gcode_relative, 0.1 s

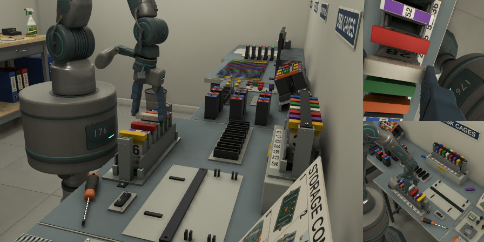R 354 -39 999, -19 -5 -98, -95 -26 19, 74. Base. Camera 1017 -831 1343, -50 79 -34, 84 54 2

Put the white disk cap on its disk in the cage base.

G91 G1 X0.0 Y0.4 Z-4.7 A0.0 B0.0 C0.0 S64.8
